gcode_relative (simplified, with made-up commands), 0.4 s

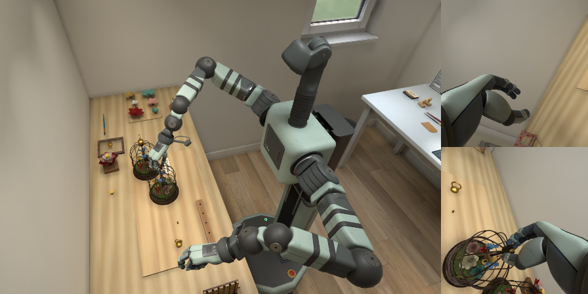R 554 -151 201, 4 -3 -100, 85 52 2, 14, tips 12 24 104, 20 49 105, 5 51 106, -9 37 47. L 531 329 303, 42 2 -91, -88 27 -40, 32, tips 12 -17 104, 20 -62 105, 6 -62 105, -8 -33 55. Base. Camera 579 656 1113, -24 -66 -71, -95 30 4

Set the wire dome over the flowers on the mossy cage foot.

T1 G91 G1 X-0.3 Y0.1 Z-0.6 A0.0 B0.0 C0.0 S18.0
T1 M100 (thumb) -1.9 -19.9 5.3
T1 M100 (index) 1.8 8.3 2.3
T1 M100 (middle) 0.7 9.7 3.4
T2 G91 G1 X0.0 Y0.0 Z0.0 A0.0 B0.0 C0.0 S32.4
